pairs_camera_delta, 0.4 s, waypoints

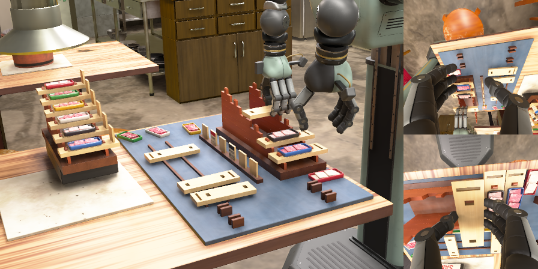R 201 -78 1497, 5 93 36, 39 31 -87, 45, tips 0 -32 144, 23 30 147, 0 30 146, -23 30 147. L 246 -26 1120, 0 81 58, -98 10 -15, 53, tips 0 36 144, 23 -34 146, 0 -34 146, -23 -34 146. Base. Camera 616, -5 -93 -35

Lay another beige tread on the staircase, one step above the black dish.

R: position x=+10 y=+12 z=+7 rotation rx=+0.0 ry=+0.1 rz=-0.2 grip=-15 thumb thumb_x=+0 thumb_y=+22 thumb_z=-6 index index_x=+0 index_y=-12 index_z=-2 middle middle_x=+0 middle_y=-10 middle_z=-3 ring ring_x=+0 ring_y=-12 ring_z=-2 | L: position x=+0 y=+0 z=+0 rotation rx=+0.1 ry=-0.8 rz=-0.2 grip=-1 thumb thumb_x=+0 thumb_y=+0 thumb_z=+0 index index_x=+0 index_y=+0 index_z=+0 middle middle_x=+0 middle_y=+0 middle_z=+0 ring ring_x=+0 ring_y=+0 ring_z=+0 | base forward=-1 left=+0 turn_left=+0.0
